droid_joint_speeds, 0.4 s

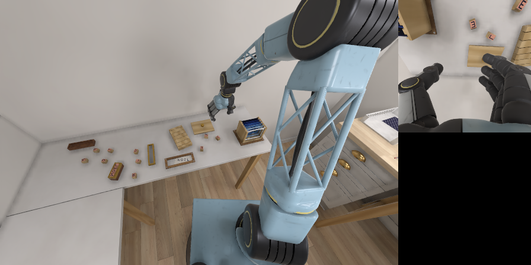R joints 7 25 17 112 -10 32 -91, 699 90 178, 19 6 -98, -29 96 0, 89, tips 0 -62 176, 30 48 178, 0 50 178, -30 49 178. Torso joints 559. Camera 16 206 825, 63 2 -78, 3 -100 0

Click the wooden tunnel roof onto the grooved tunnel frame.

[-0.33, 0.31, -0.06, -0.39, -0.11, 0.33, 0.29, 0.62, 0.000, 0.027, 0.000, 0.000, -0.026, 0.000, 0.000, -0.027, 0.000, 0.000, -0.026, 0.000, 0.000]
